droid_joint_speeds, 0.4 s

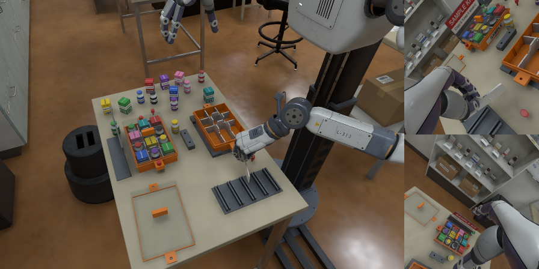R joints 99 19 -77 106 -115 100 -98, 520 11 461, 0 0 -100, 100 0 0, 96, tips 15 -12 123, 21 106 124, 4 106 125, -13 107 122, -28 104 102. L joints 14 50 -49 124 21 -59 37, 419 159 108, 1 -1 -100, -91 42 -1, 0, tips 16 -39 124, 23 -53 125, 7 -52 125, -10 -41 57, -21 -41 52. Torso joints 880. Base. Camera 769 579 761, -30 -62 -72, -90 43 0

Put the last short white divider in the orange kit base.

[0.00, 0.00, 0.00, 0.00, 0.00, 0.00, 0.00, 0.00, 0.000, 0.000, 0.000, 0.000, 0.000, 0.000, 0.000, 0.000, 0.000, 0.000, 0.000, 0.000, 0.000, 0.000, 0.000, 0.41, -0.08, -0.35, -0.10, 0.67, 0.25, -0.95, 1.00, 0.000, 0.000, 0.000, 0.000, 0.000, 0.000, 0.000, 0.000, 0.000, -0.002, -0.002, -0.001, 0.000, 0.000, 0.000, 0.000, 0.000, 0.000, 0.000]
